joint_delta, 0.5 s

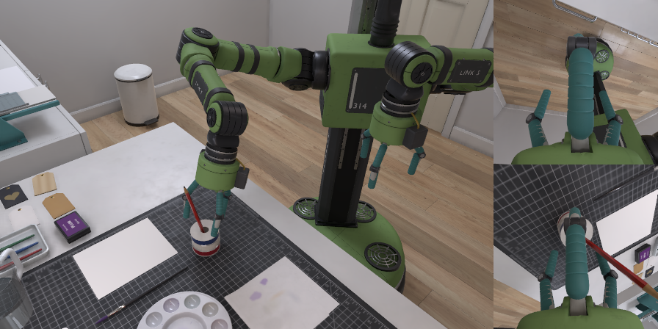R joints -46 119 44 99 91 -73 -24, 522 -403 822, 27 -19 -94, 78 -53 33, 81. L joints 116 3 -91 73 115 -97 71, 456 -49 925, 0 0 -100, 0 -100 0, 102. Torso joints 517. Camera 1087 -265 1407, -79 -8 -60, -9 100 -1

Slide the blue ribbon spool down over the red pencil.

R637473538617555357562517 L501499500498500499499500 T499
